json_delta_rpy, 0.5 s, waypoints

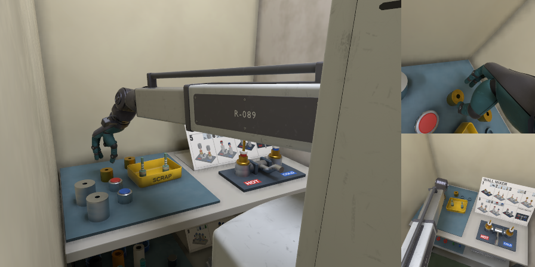R 774 288 92, 0 0 -100, 80 60 0, 47, tips 15 16 122, 23 79 123, 6 78 123, -8 32 78, -18 32 70. Base. Camera -147 353 433, 88 -39 -28, -40 -92 2

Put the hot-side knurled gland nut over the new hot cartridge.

{"arm": {"position": {"x": -0.2, "y": 0.0, "z": -24.6}, "thumb": {"thumb_x": 0.1, "thumb_y": 0.1, "thumb_z": 0.0}, "index": {"index_x": -0.1, "index_y": 0.0, "index_z": -0.1}, "middle": {"middle_x": -0.1, "middle_y": -0.2, "middle_z": -0.1}, "ring": {"ring_x": -0.2, "ring_y": -0.4, "ring_z": -1.2}, "little": {"little_x": 0.6, "little_y": -0.5, "little_z": -0.2}}}
